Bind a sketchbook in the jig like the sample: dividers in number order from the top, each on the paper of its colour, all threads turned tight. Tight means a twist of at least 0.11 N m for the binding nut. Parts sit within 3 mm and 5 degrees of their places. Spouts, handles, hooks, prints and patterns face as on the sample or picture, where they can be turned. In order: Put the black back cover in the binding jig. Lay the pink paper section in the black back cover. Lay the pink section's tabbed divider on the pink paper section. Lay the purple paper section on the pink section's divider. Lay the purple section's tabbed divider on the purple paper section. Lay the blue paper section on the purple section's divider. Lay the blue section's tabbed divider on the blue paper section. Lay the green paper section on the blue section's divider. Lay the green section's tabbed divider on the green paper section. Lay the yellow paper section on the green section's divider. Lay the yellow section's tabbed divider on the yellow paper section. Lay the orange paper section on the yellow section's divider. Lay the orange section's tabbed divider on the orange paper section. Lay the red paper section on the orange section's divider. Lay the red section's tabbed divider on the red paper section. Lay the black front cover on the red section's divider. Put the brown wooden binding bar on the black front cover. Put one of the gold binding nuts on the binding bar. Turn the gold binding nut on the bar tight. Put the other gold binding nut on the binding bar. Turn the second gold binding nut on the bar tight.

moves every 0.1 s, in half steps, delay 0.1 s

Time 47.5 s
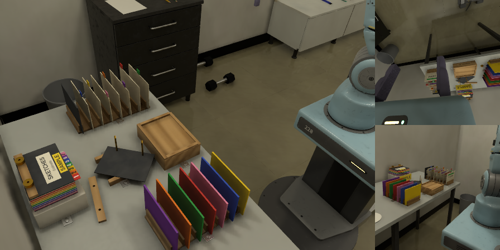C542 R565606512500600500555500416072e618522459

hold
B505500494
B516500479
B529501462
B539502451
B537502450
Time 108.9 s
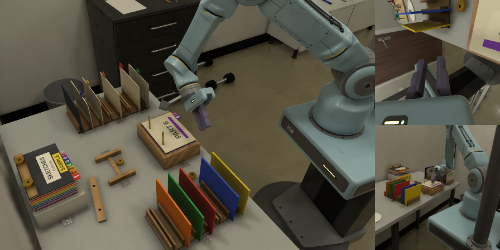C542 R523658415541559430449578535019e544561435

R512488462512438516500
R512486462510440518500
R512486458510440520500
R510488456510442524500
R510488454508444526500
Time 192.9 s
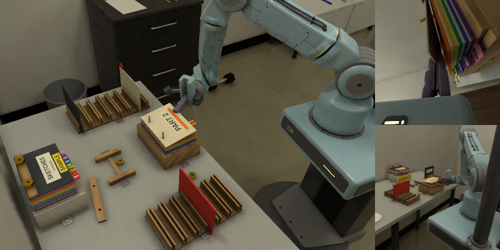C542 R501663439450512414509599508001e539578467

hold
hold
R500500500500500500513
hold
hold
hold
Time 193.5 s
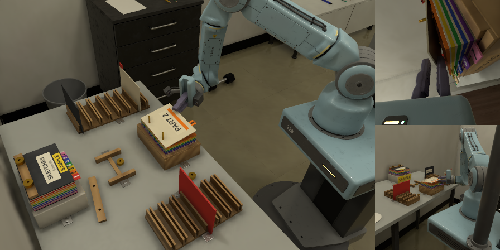C542 R501663438450512414509599508019e539578466

R504500502
R510500508
R520498514
R530494520
R530486520502498500500
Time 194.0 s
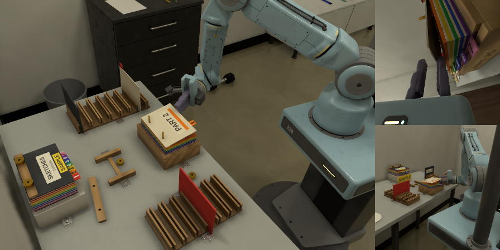C542 R504663441450512414509599509019e540577470

R526476512506494502500
R520474492514484502500
R514480470524470504500
R510486452532460504500
R510492444536454504500
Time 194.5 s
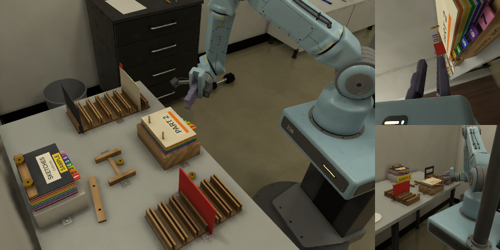C542 R510657438464523410504597524019e543567462

R510494440536450506500
R510494440534446506500
R510492438532444506500
R510492438530442506500
R510492436528440508500
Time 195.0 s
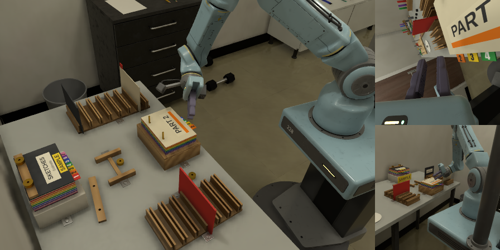C542 R513655421507552415479584550019e545559439

R510492438526440510500
R510490438524438512500
R508490438522436514500
R506490440520438516500
R506490440518438520500
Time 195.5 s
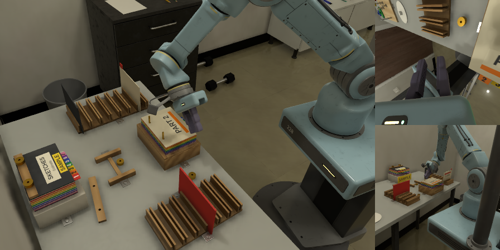C542 R516653404542573446441567545019e549556420

R506490442516438522500
R502490442514440524500
R500490444514444526500
R500492446512446528500
R498492446512446528500
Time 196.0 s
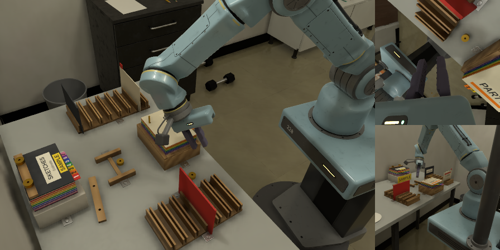C542 R517650388543589484411545510019e557553403

R496490446514448532500
R496490444514448536500
R496490446514448536500
R492490446514452538500
R494490446514454538500
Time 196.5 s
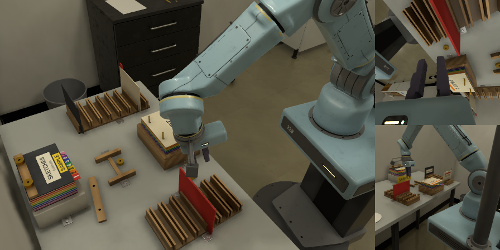C542 R515647373513598511407517467019e571549389

R496504454512462534500
R496526466510474524500
R498546484506486514500
R502560496
R506554504
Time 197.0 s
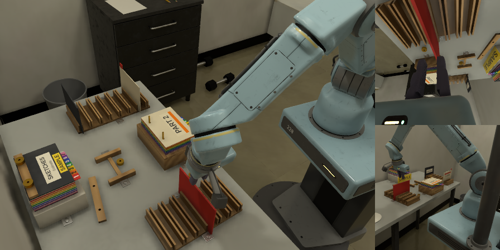C542 R514654364486597520417500444019e577552379

R508538506
R508518504
R504508502
R502504502
hold
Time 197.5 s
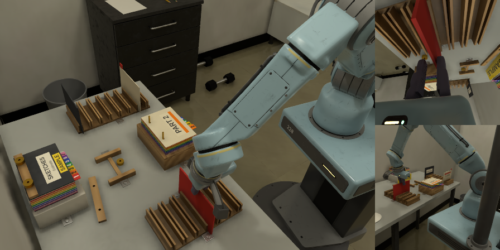C542 R516661365486597520417500445019e576554377

hold
hold
R500500500500500500481
hold
hold
hold
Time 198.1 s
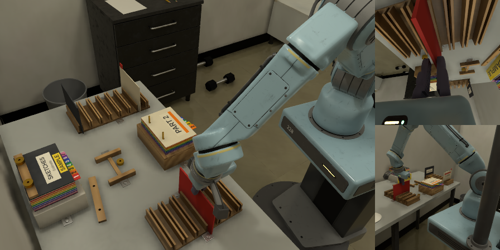C542 R516661365486597520417500445004e576554377

hold
hold
R500490500
R500472500
R500442500
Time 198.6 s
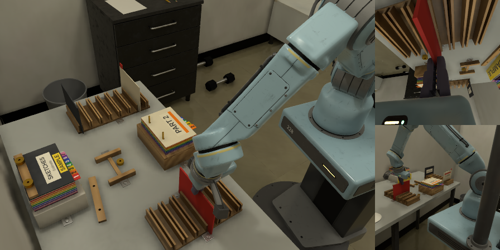C542 R516660365486597520417500445003e577553378

R500408500e526454534
R500390502e530448544
R500388504498504498500
R500408512492514494500
R498440524482526488500
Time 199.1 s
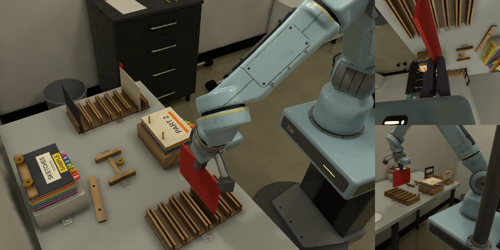C542 R516633365488597519415500447003e584540389

R498470536472536482500
R498486542466544478500
R500494544466548476500
R498496544466548476500
R498496544464548476500
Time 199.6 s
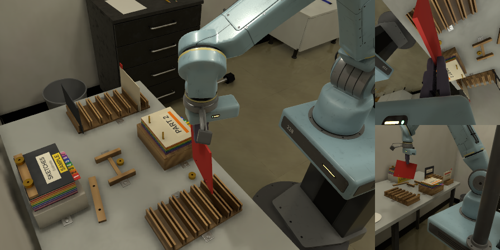C542 R516627376509599491402507482003e578536404

R496498546464548476500
R494502546464550476500
R494504544464550478500
R494508544464548478500
R494512544464548476500
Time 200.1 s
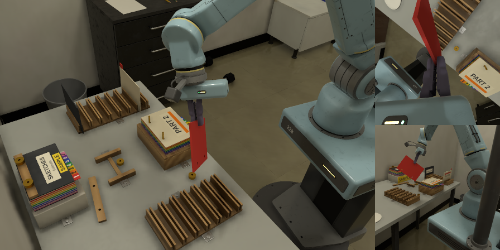C542 R515627388516586452407530522003e572536418

R492518546464548476500
R492522548464548476500
R492524546466548478500
R490526546466548478500
R490528548464548476500
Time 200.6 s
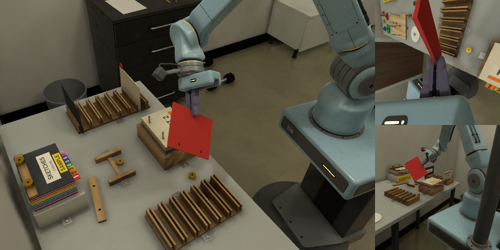C542 R512632401503561421433560544003e562541431

R488532550464548476500
R488532550464548478500
R488532550464548478500
R488532552464550476500
R488532554466550476500
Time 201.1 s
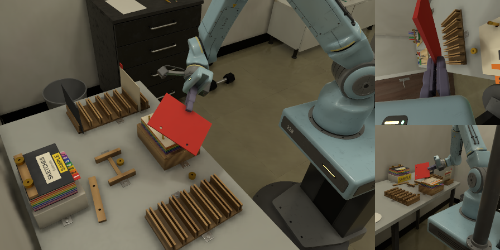C542 R508641415473533410471587541003e552552446

R488532554466548476500
R488534554464548478500
R488534550468544480500
R490534544472538482500
R494530530480526488500
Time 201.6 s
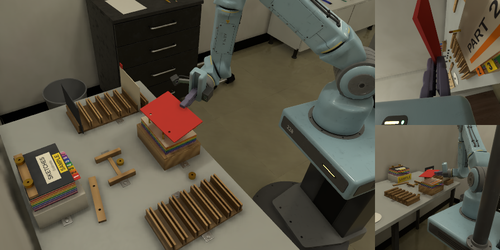C542 R505650430440515422504599516003e544564459

R496524516490514494500
R498514506
R500506500
R500502500500500500500
hold
